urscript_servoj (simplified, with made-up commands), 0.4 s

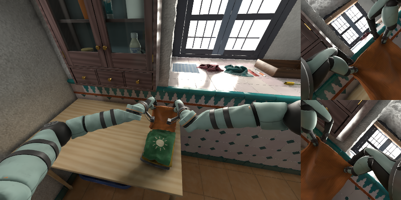R joints 95 39 -107 97 24 -67 142, 613 -35 1038, 55 19 -81, 81 8 57, 3, tips 13 28 105, 18 43 106, 3 44 108. L joints 59 45 -60 97 19 -50 89, 620 79 1034, 52 -25 -82, -80 20 -57, 3, tips 14 -28 105, 18 -44 106, 3 -43 106. Torso joints 312. Base. Head 10 33. Camera 114 16 1457, 79 14 -60, 17 -98 -1
right: servoj([1.6636, 0.6886, -1.8598, 1.6978, 0.4161, -1.1685, 2.4862])
right: rq_move(246)
right: set_thumb([0.013, 0.028, 0.105])
right: set_index([0.018, 0.043, 0.106])
right: set_middle([0.003, 0.044, 0.108])
left: servoj([1.0280, 0.7825, -1.0439, 1.7016, 0.3327, -0.8801, 1.5585])
left: rq_move(247)
left: set_thumb([0.014, -0.028, 0.105])
left: set_index([0.018, -0.044, 0.106])
left: set_middle([0.003, -0.043, 0.106])
set_torso([0.312])
set_base([0.000, 0.000, 0.0000])
set_head([0.1737, 0.5764])

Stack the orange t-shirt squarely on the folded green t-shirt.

right: servoj([1.6367, 0.6945, -1.8476, 1.7638, 0.4001, -1.2686, 2.5209])
right: rq_move(255)
right: set_thumb([0.017, 0.063, 0.087])
right: set_index([0.015, 0.020, 0.093])
right: set_middle([0.005, 0.027, 0.098])
left: servoj([0.9812, 0.8037, -1.0355, 1.7806, 0.2678, -0.9257, 1.6206])
left: rq_move(255)
left: set_thumb([0.017, -0.063, 0.087])
left: set_index([0.015, -0.020, 0.093])
left: set_middle([0.005, -0.030, 0.098])
set_torso([0.311])
set_base([0.000, 0.000, -0.0001])
